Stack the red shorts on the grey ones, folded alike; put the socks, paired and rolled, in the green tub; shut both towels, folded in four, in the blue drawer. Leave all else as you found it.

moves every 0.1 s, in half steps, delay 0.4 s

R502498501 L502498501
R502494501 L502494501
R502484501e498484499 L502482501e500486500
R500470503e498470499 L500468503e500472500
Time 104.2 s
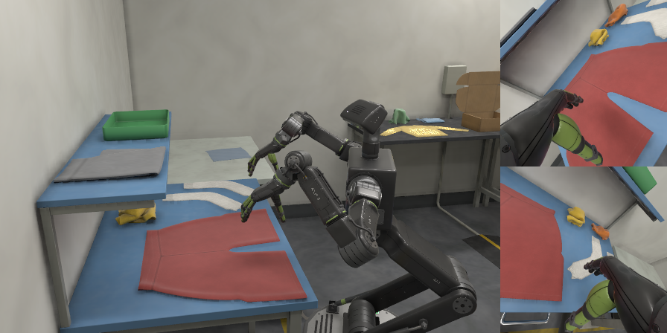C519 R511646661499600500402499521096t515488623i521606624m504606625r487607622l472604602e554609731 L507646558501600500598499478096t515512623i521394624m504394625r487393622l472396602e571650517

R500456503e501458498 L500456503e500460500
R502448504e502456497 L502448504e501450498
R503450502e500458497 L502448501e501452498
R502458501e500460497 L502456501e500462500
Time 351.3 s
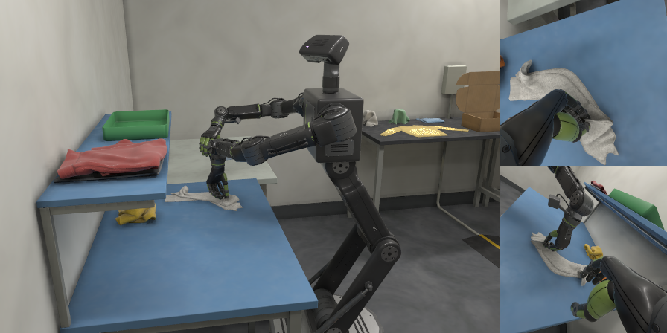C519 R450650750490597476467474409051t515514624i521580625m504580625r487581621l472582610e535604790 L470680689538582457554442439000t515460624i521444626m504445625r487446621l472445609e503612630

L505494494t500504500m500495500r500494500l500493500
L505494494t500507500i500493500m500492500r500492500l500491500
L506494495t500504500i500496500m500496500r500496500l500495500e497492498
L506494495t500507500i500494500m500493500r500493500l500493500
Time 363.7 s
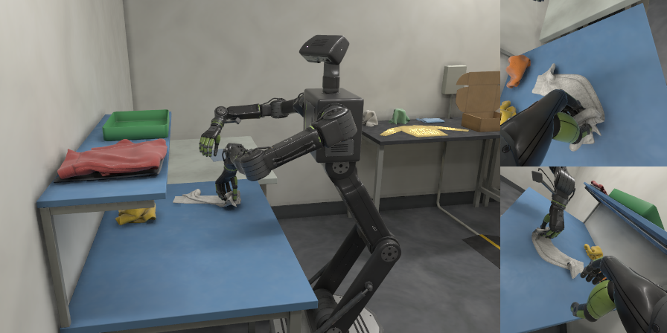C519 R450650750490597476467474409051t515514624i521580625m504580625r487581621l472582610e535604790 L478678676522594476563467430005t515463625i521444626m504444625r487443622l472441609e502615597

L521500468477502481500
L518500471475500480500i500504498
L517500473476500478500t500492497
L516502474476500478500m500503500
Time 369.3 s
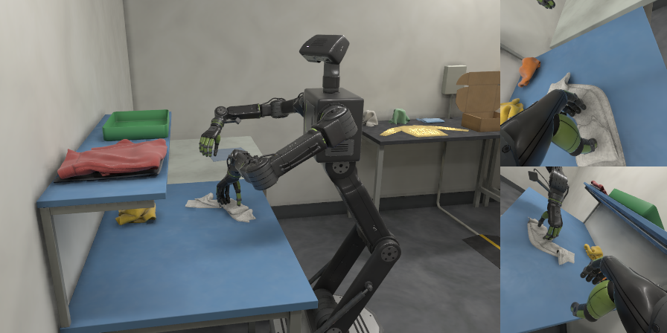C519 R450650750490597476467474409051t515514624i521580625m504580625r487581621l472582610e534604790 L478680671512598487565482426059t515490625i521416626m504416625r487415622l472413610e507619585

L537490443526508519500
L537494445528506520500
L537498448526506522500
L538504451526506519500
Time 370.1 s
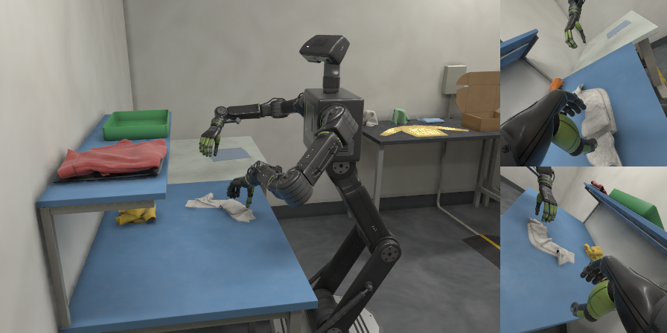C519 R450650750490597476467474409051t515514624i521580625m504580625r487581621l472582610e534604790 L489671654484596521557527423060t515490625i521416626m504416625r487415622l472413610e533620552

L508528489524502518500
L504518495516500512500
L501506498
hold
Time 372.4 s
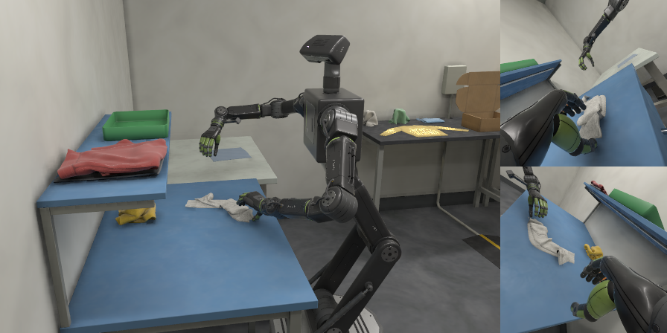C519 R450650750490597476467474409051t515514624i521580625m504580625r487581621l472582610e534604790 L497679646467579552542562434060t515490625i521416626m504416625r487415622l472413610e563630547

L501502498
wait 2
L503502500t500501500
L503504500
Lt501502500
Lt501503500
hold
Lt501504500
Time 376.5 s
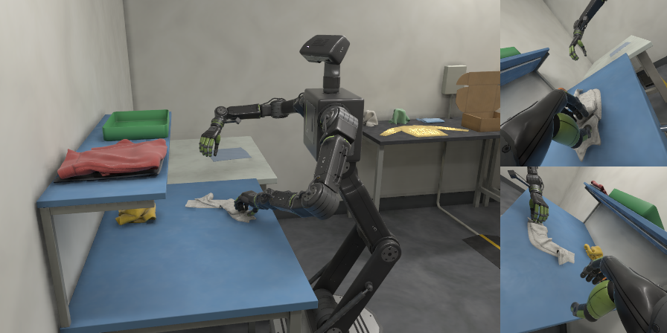C519 R450650750490597476467474409051t515514624i521580625m504580625r487581621l472582610e534604790 L494683651474588540547548426017t516465622i521435625m504432625r487434622l472431609e549628549

Lt502483494i500510497m500506498
L503498500497500498500t499505502i500498501m500499501
Lt501488495i500506498m500504499
Lt503476487i499514494m500507497r500501500l501501500
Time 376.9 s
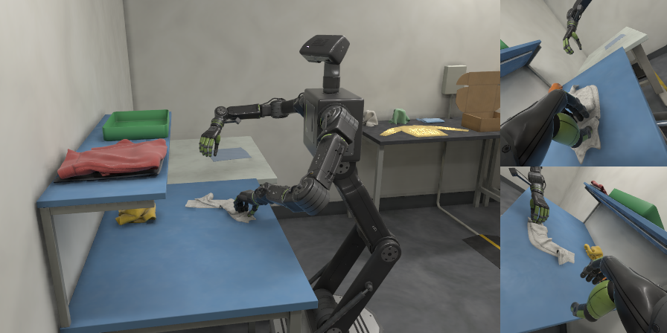C519 R450650750490597476467474409051t515514624i521580625m504580625r487581621l472582610e534604790 L494683651480593531550537422012t516465623i521439625m504436625r487439622l472437609e541624550

Lm500508497
Lt502486493i499511496m500504499r500502500l500502500
Lt502493497i499509497l500502500
Lt500519507i500496502m500494503r500495500l500496500
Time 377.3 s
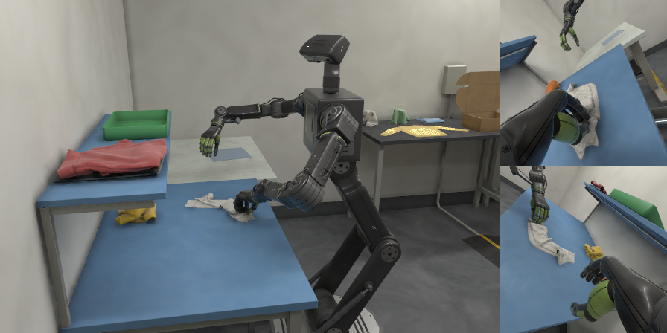C519 R450650750490597476467474409051t515514624i521580625m504580625r487581621l472582610e534604790 L494683652483595527551532421001t516457621i521443624m504439624r487442622l472440609e539622550

L501494498497502498500t500521507i500494502m500492503r500493500l500493500
L498488499489502495500t500516505i500497501m500496502r500496500l500496500
L496484499486502492500t500512502i500493500m500494501r500494500l500493500
L497482498485502489500t500503500i500498500m500499500r500498500l500498500
L498486496485502489500t500506500i500494500m500494500r500494500l500494500
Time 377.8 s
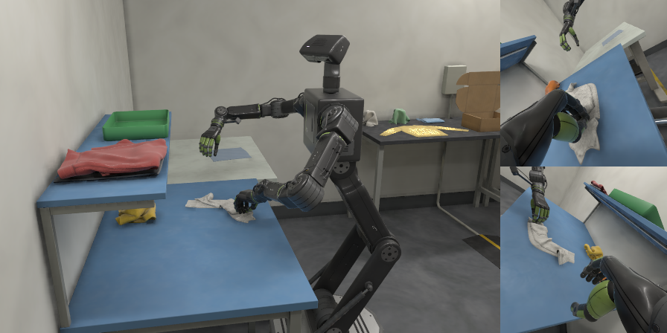C519 R450650750490597476467474409051t515514624i521580625m504580625r487581621l472582610e534604790 L494683652483595527551532420000t515451619i521443624m504444623r487443622l472441609e539622550

L498496496483502490500t500501500i500499500m500499500r500499500l500500499
L498502499483504490500t500505500i500495500m500495500r500495500l500495500
L498504499484502491500l500497500
L500506497489502492500
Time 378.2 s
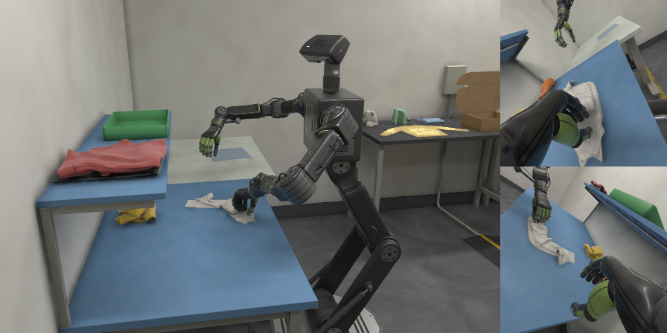C519 R450650750490597476467474409051t515514624i521580625m504580625r487581621l472582610e534604790 L493680651488598519552522417018t515470624i521436625m504436625r487436622l472433609e531616552

L501508498
L501510498
L501510498
L503506500
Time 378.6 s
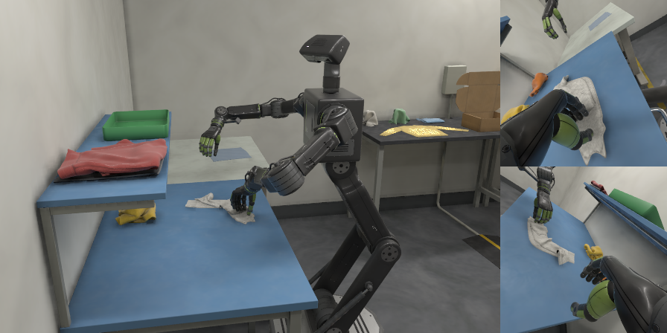C519 R450650750490597476467474409051t515514624i521580625m504580625r487581621l472582610e534604790 L492681650496600506551507414026t515474624i521432625m504432625r487431622l472430609e524611555

L503502500
hold
hold
hold
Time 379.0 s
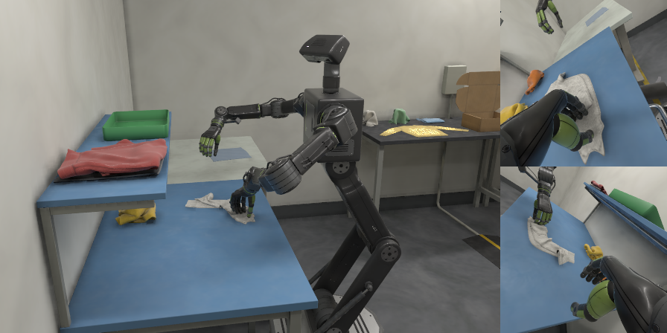C519 R450650750490597476467474409051t515514624i521580625m504580625r487581621l472582610e534604790 L492683650498600504551504414029t515475624i521431626m504431625r487430622l472429609e522611557

L501500498
L501502498
hold
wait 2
L503502500
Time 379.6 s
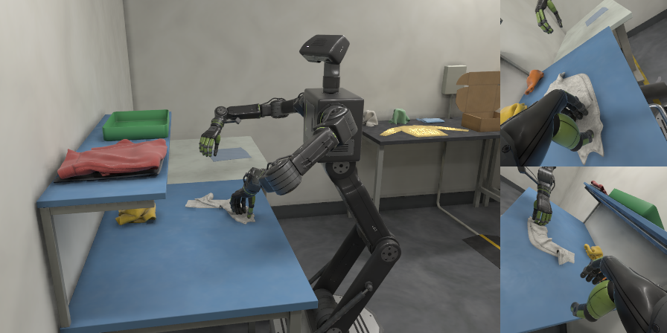C519 R450650750490597476467474409051t515514624i521580625m504580625r487581621l472582610e534604790 L492684650498600504551504414029t515475624i521431626m504431625r487430622l472429609e522612557

L501504498
hold
L502500497
hold
hold
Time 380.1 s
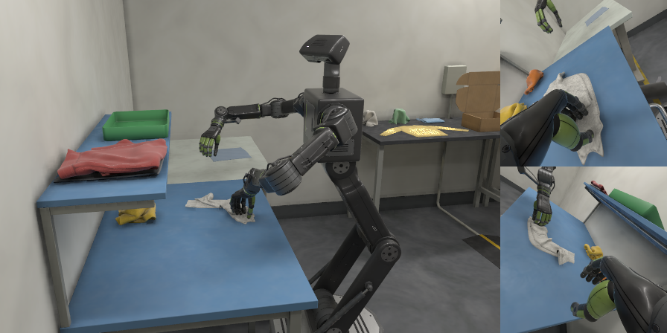C519 R450650750490597476467474409051t515514624i521580625m504580625r487581621l472582610e534604790 L492685650498600504551504414029t515475624i521431626m504431625r487430622l472429609e523612557

L501502498
L501504498t500501501
hold
L502506497
L502506497
hold
Lt500499500i500501500r500505499l500504500
L501506498t501492498i500504499m500502499r500507499l500506500
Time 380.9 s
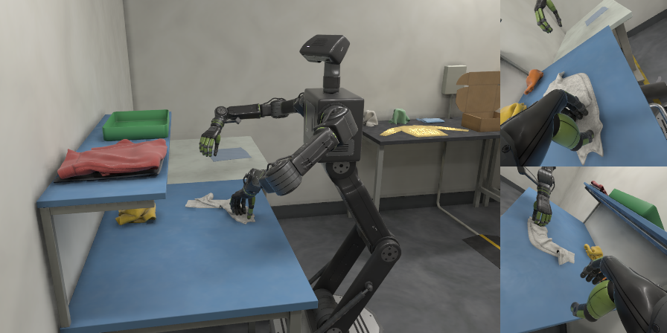C519 R450650750490597476467474409051t515514624i521580625m504580625r487581621l472582610e534604790 L492685650498600504551504414029t515475624i521431626m504431625r487430622l472429609e522612557

L500506500t501484496i500508498m500504499
L499506502t503472491i500514496m500508498
L500502503t504465483i499519493m500510496
L500500503t504471484i499518493m500510496r500502500l500502500
L500500503t504477487m501508498r500503501l500503500
L500498503t504477486i500518493l500504500
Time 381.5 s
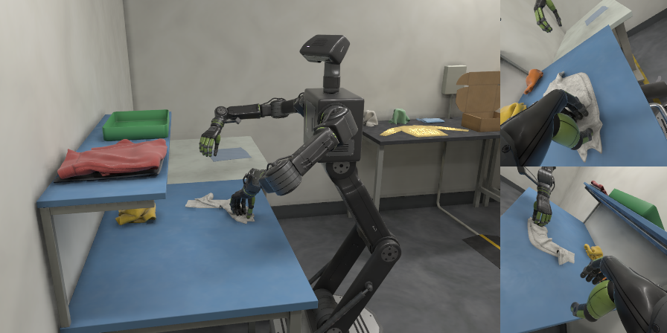C519 R450650750490597476467474409051t515514624i521580625m504580625r487581621l472582610e534604790 L492685650498600504551504414020t515468623i521435625m504433625r487436621l472434609e522612558

L500500503t504476486i500519493m501507498r500503500
L499500502t504475485i500520492m500507497r500503500l500503500
L499500502t504476486i500520493
L500500500t504478488i500519493m500507498r500503500l501503500
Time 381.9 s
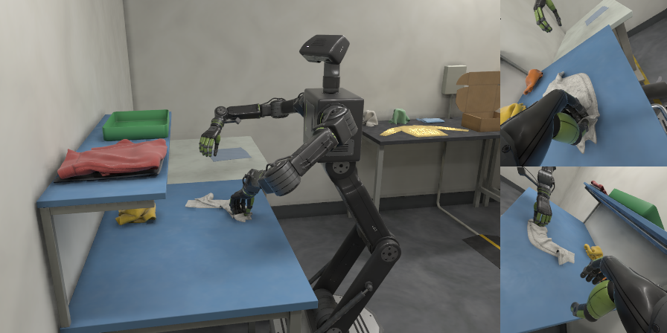C519 R450650750490597476467474409051t515514624i521580625m504580625r487581621l472582610e534604790 L492686651498600504551504414000t516454619i520440623m504441622r487439621l472436609e522613558

Lt503481491i500517495m500506499
Lt502485493i500515495m500504499
Lt502489495i501512496m500503499r500502500l500502500
Lt501493498i500510497m500502500r500502500l500502500
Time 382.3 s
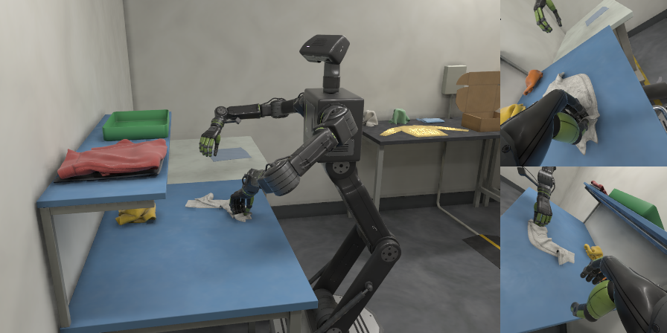C519 R450650750490597476467474409051t515514624i521580625m504580625r487581621l472582610e534604790 L491685652498600504551505414000t516453619i520440624m504442623r487442622l472440609e521613559

Lt500498500i499507498m500501500
Lt499501501i499505499
Lt499502501r500501500l500501500
Lt499503501i500503499m500500501
Lt499503502i500502500m500499501
Lt500503501i500501500
hold
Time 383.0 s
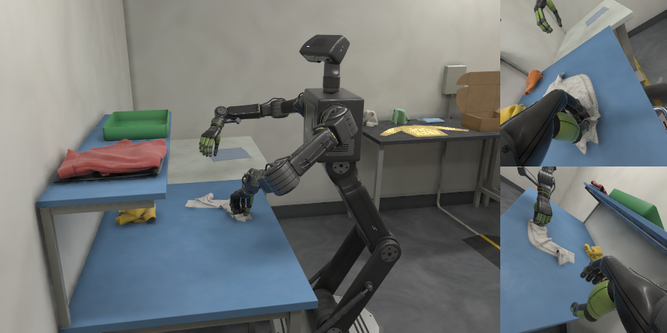C519 R450650750490597476467474409051t515514624i521580625m504580625r487581621l472582610e534604790 L491685652498600504551505414000t516456622i521441625m504443624r487446622l473444609e521613559

Lt500499500i500502500m500501500r500501500l500501500
Lt500497499i500503499
L502500497t501492497i500505498m500502499
Lt501488495i500508497m500503499
L502498497t501488495
Lm500503499
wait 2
L501492498
L501486498
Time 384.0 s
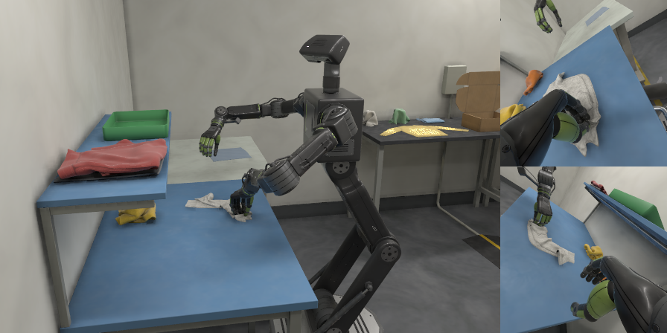C519 R450650750490597476467474409051t515514624i521580625m504580625r487581621l472582610e534604790 L491685652498600504551505414000t516457622i521443625m504445624r487447622l472446609e521613559

L503484500
L503484500498500499500t501489496
L500482503491500496500
L497482508484500491500
L496482509483500490500r500501500
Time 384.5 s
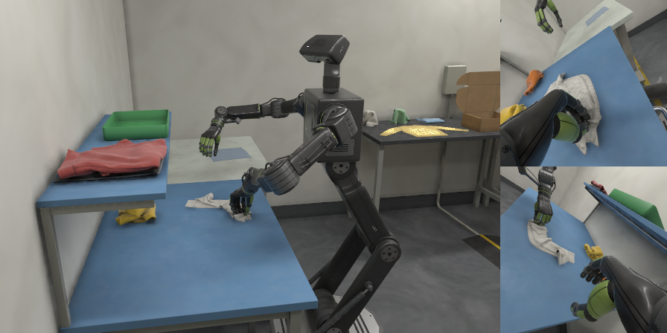C519 R450650750490597476467474409051t515514624i521580625m504580625r487581621l472582610e534604790 L491684652498600504551504414000t516457622i522444625m504445624r487447622l472446609e521612559

L496482509481500489500l500501500e459468537
L496482509481500489500e458466541
L496484509483500490500
L499490504489500495500
